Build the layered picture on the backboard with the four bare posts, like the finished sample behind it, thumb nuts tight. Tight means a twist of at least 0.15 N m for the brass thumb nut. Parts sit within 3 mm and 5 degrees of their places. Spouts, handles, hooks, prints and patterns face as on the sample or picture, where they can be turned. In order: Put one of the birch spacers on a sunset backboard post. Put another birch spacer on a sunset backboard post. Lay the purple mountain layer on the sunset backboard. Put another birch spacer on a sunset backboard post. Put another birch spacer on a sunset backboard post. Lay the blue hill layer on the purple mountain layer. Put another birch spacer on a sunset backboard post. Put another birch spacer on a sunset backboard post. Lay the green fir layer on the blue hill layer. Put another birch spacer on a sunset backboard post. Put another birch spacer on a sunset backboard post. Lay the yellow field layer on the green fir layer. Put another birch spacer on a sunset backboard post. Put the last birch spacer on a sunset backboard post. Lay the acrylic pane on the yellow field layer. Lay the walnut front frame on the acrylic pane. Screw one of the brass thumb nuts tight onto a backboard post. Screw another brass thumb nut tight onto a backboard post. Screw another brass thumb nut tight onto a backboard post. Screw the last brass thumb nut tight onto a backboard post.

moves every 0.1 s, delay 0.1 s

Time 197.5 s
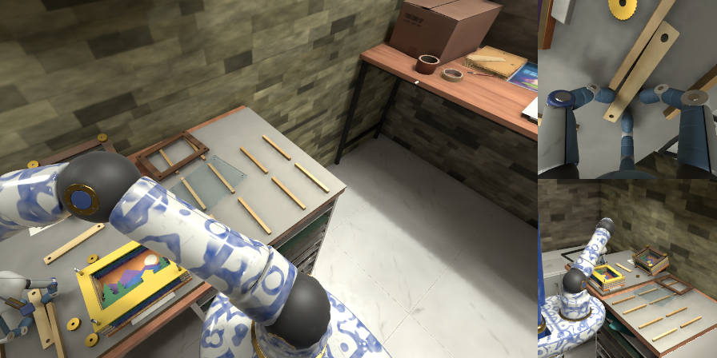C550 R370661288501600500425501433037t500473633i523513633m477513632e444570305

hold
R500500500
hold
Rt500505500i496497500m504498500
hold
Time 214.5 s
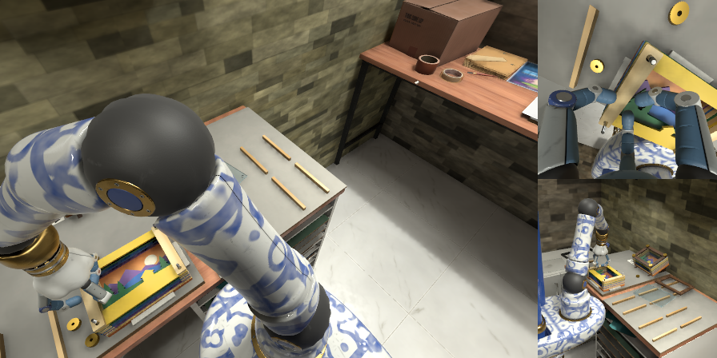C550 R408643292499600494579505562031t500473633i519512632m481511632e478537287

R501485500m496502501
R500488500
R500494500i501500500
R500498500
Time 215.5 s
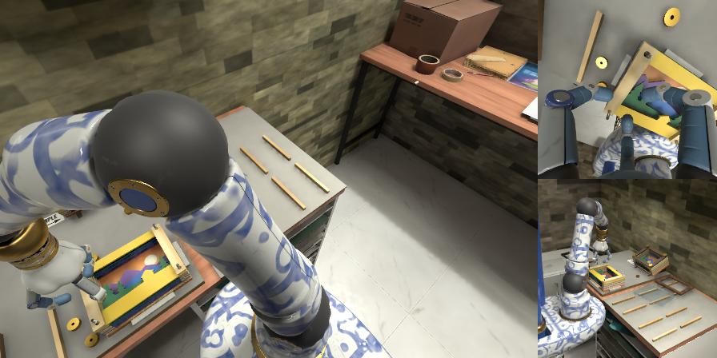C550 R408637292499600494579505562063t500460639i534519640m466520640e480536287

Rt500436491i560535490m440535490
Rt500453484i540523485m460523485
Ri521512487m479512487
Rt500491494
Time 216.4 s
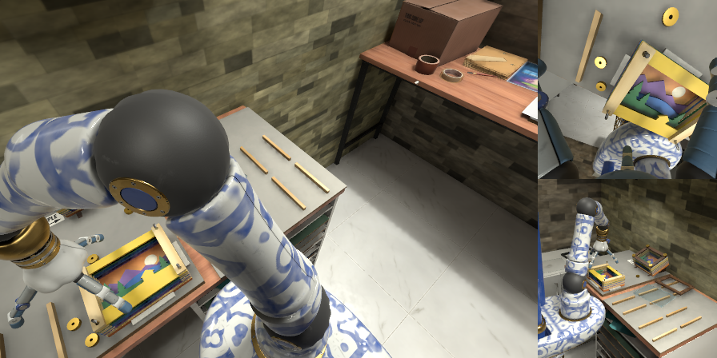C550 R409637294499600494578505562142t500395630i592553631m409553632e482536287

R518498537501497500500t500505504i495497503m504498503
R522499542501497500500t500503502i496498503
R523500545501497500500t500504503i493496505m507496505
R523501546501496499500t500499500i500501500m499500500
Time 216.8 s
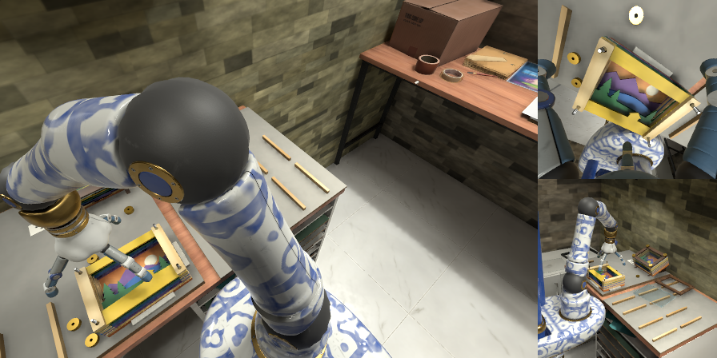C550 R418637311499600495576504565142t500400634i587550635m413550635e486535290

R523503546501496499500t500503503i495497503m504498503
R523505546502496500500t500499500i501501499m498501499
R523506545502497500500i501500499
R524507545502497499500
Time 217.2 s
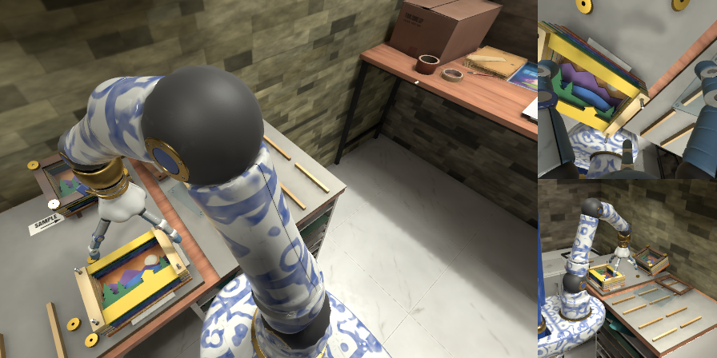C550 R428639331499600496571503570142t500401636i584549637m415549637e487535295

R523507546502496499500e502504519
R523508545501496500500m500500499
R523511543501497500500
R522516542502497500500
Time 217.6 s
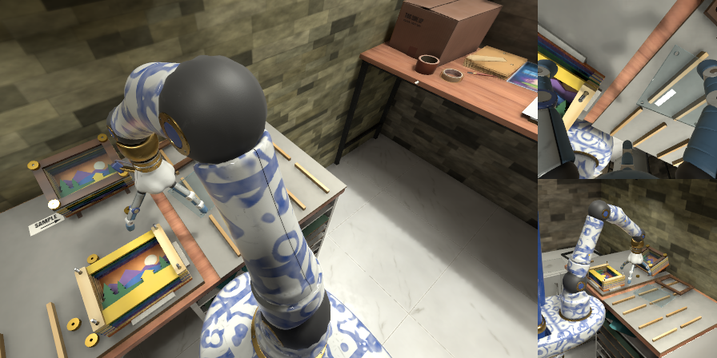C550 R438642351500600497567502574142t500401636i586549635m414549636e487538304

R521520541502497500500
R520522538502497500500
R519521534502497499500
R514516525
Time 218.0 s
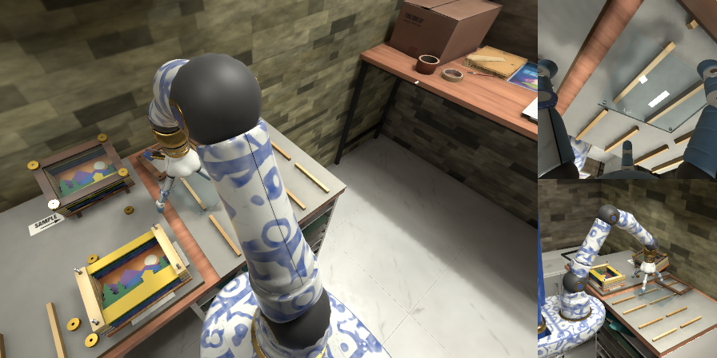C550 R448651369500600499564501577142t500401636i586549635m414549635e486543315

R508510516501499500500
R504504508
hold
hold
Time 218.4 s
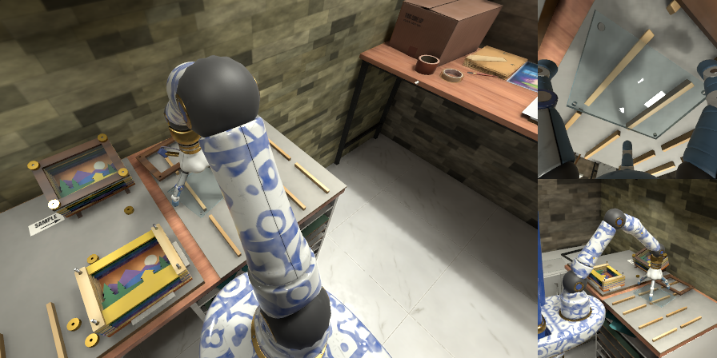C550 R451655375501600500562500578142t500401636i586549635m414549635e486545319

hold
hold
R500504500
R499508500
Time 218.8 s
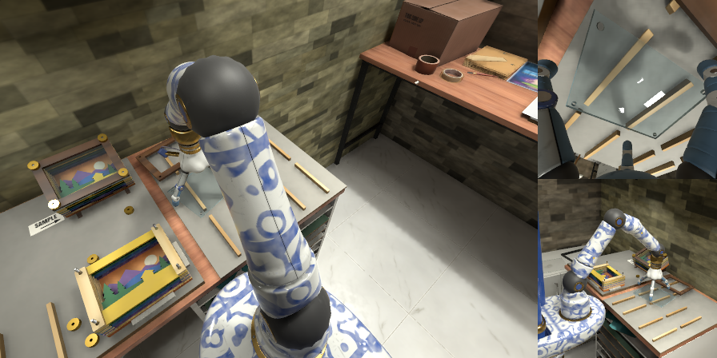C550 R451656375501600500562499578142t500401636i586549635m414549635e485545319

R499512500500499500500
R500513499
R500511499
R500506500
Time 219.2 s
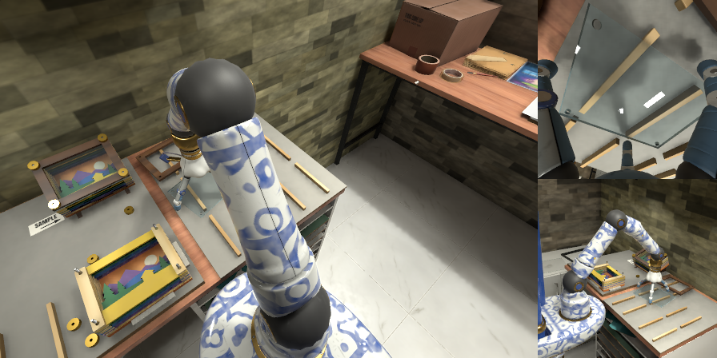C550 R451661375501600500562500579142t500401636i586549635m414550635e484547321

hold
R500501500500500501500
hold
Rt500508505i495497504
Rt500513509i490495508m501500501
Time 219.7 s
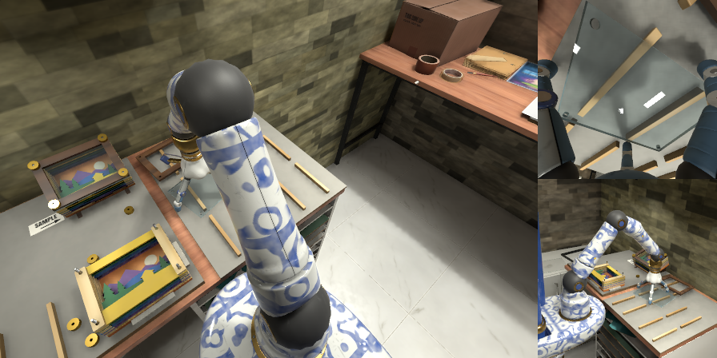C550 R451661375501600500562499579142t500402636i586549636m413550634e484547321

Ri490494508
Rt500500499i499500500m504498503
Rt500499498i497498501m508496506
Rm508496505
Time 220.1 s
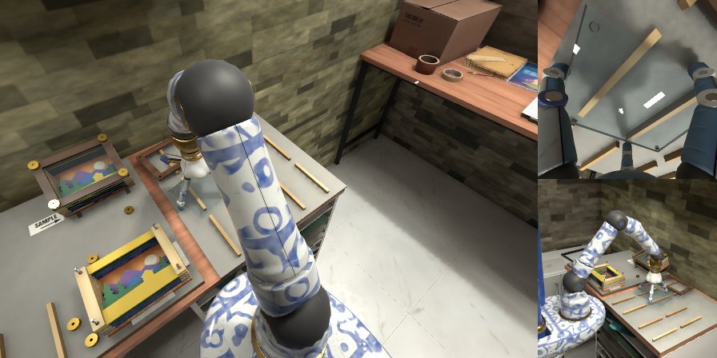C550 R451661375501600500562499579142t500409641i580546640m413550635e484547321

R500500500t500503501i495497502m510495506
R500498500i496498502
R499494501
R499488501
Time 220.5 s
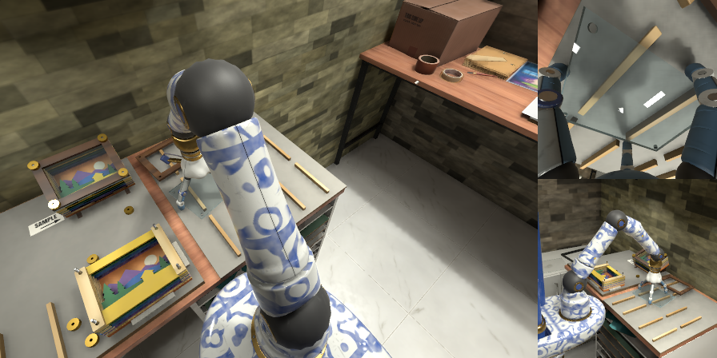C550 R451660375501600500562500579142t500411642i577544641m416548637e484547320

R499486500t500502501i497498502
R500488499t500503502i494498503m506497504
R500491500t500505502i492497503m507497504
Rt500505502i493497503m509495505
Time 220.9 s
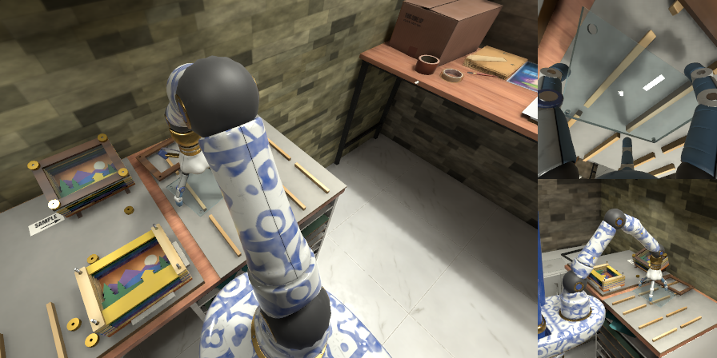C550 R451655375500600500562500579142t500414643i573542643m422545640e486545318

Rt500508504i492495504m511494506
Rt500495499i503502501m496502499
Rt500497500i505503500m498501501
Rm498501500
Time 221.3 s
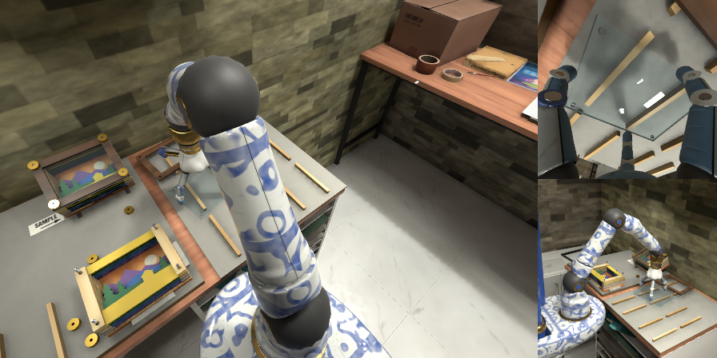C550 R451655375500600500562500579142t500414644i573542645m424544643e486545318

Ri502501499
Rt500497498i503501498m499501499
Rt500491494i507504494m493504495
Rt500487491i511506491m489506491
Rt500490493
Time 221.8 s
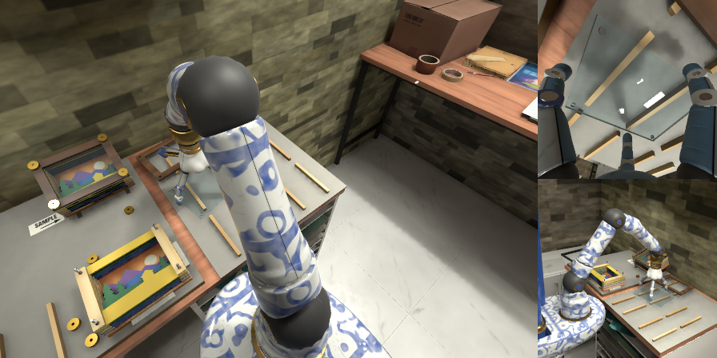C550 R451655375500600500562500579142t500408641i578545642m422545641e486545318

hold
hold
hold
hold
hold
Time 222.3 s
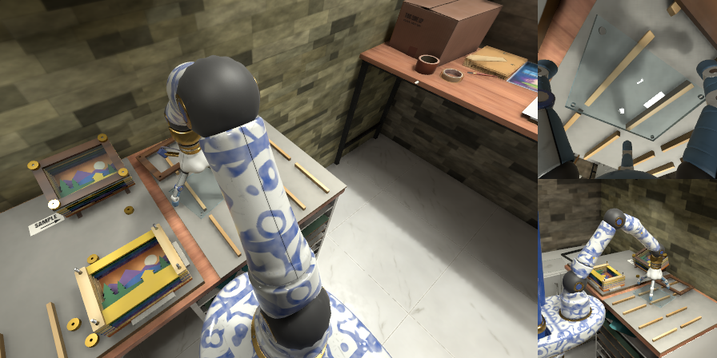C550 R451655375500600500562500579142t500401635i586549635m414549635e486545318

hold
hold
R501500500
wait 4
R501499500500501500500t500504503i496498503m502499503
R502499499500502500500t500505504m503498504
R502500498i496498503
R501500499500501500500t500502501i497498502m503498502
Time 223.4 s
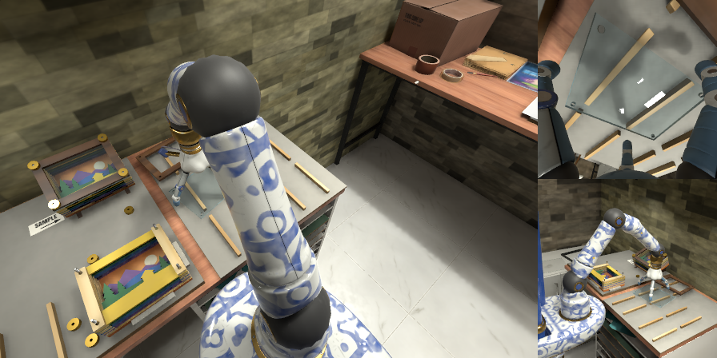C550 R451655374500600500563500577142t500404638i583548638m416548637e486544318

R501500499t500506503i492495505m508496504
Rt500499500i500500501m501500500
Rt500499500
hold
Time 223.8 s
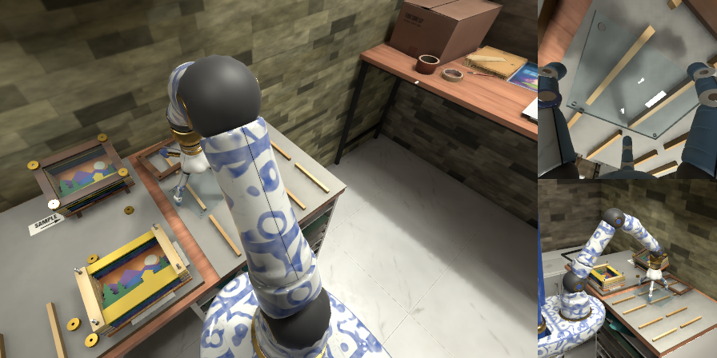C550 R452655374500600500564500577142t500407640i580546640m420546640e486544318

Ri501501499
R500504500
R500508501
R500512501
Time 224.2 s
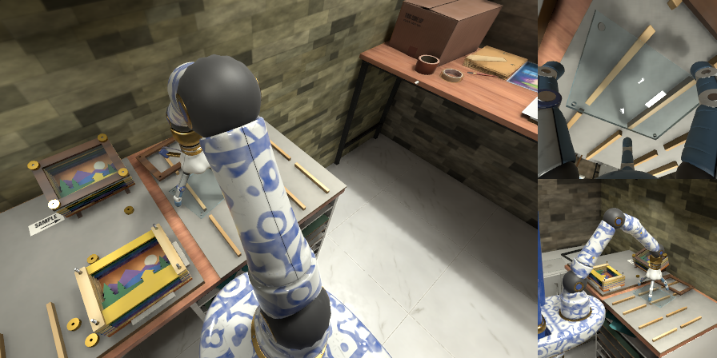C550 R452656374500600500564500577142t500406639i582547639m418547639e485545319

R500514500
R500510500
R500506500
hold
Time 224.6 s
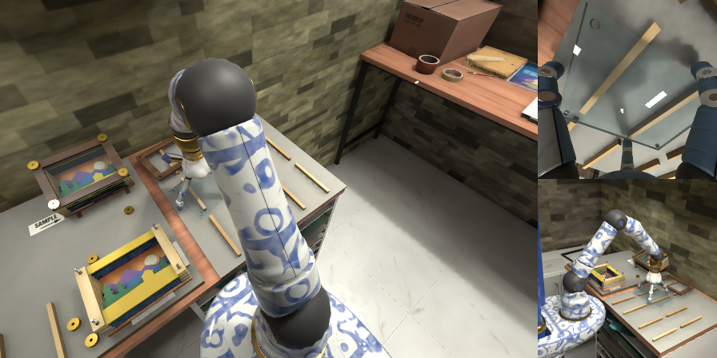C550 R452661374501600500564500577142t500406639i582547639m417548638e484547321

R500501500500500500500
Rt500504502m501500500
Rt500506504m500501500
hold
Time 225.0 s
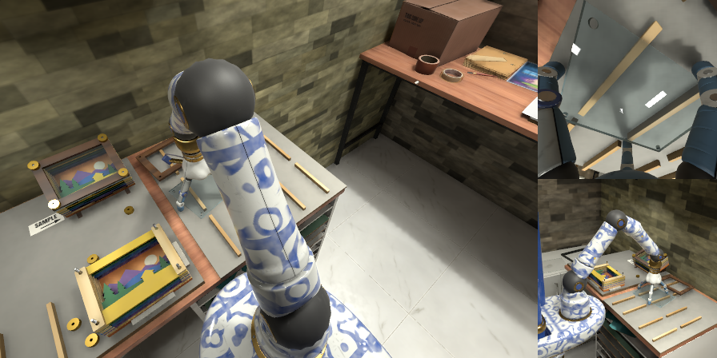C550 R452662374501600500564500577142t500409641i583548639m417548637e484547321

hold
Rt500499499i498499501m502499501
Rt500502501i494496504m506496504
Rt500506502i490494506m510494506
Rt500508503i488493506m511494506
Ri490495505
R500499500i490495505m511495505
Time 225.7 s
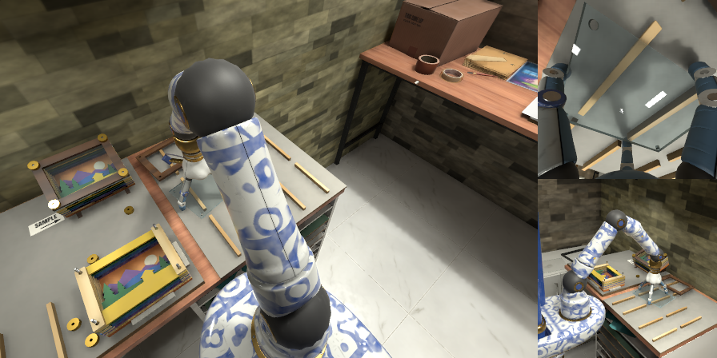C550 R452661374501600500564499577142t500413643i580546640m418546639e484547320

R500496500
R499491500
R499486500
R500486500
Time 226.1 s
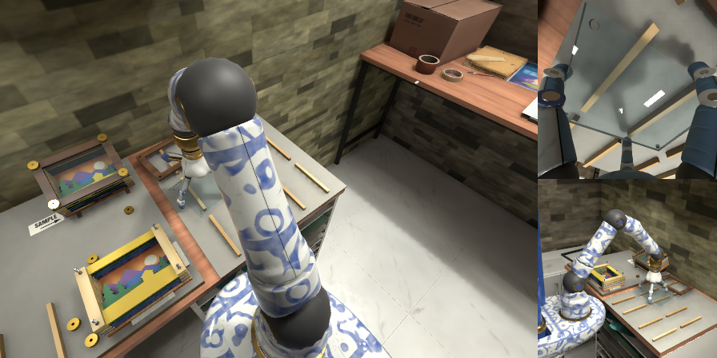C550 R452658374500600500564500577142t500413643i580546640m419546639e485545319

R501489500
R501494500
R500498500
hold
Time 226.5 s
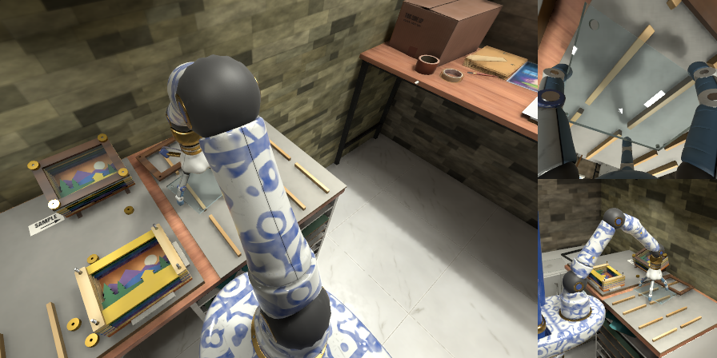C550 R452655374500600500564500577142t500413643i580546640m419546639e486544318

hold
R498495495
R495489488500501499500
R491481479500502499500
R487474472500503500500i489496505m510497505
